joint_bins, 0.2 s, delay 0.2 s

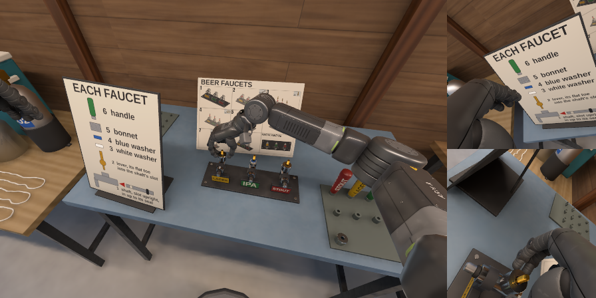R joints 68 34 -70 86 83 -60 -20, 523 -83 129, 0 -1 -100, 42 91 -1, 30, tips 15 23 124, 24 69 125, 6 69 125, -10 41 60, -22 40 55. L joints 88 61 -36 128 86 -115 57, 342 270 423, 0 0 -100, -100 0 0, 96, tips 15 12 123, 21 -106 124, 4 -106 125, -13 -107 122, -28 -104 102. Torso joints 386. Base. Head -9 45. Camera 72 -12 620, 69 -11 -71, -16 -99 0

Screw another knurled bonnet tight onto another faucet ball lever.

139 99 127 73 148 75 33 80 128 128 128 128 128 128 128 128 128 128 128 129 128 128 129 128 128 128 128 128 128 128 255 128 128 128 128 128 128 128 128 128 128 128 128 128 128 128 128 128 128 128 128 128
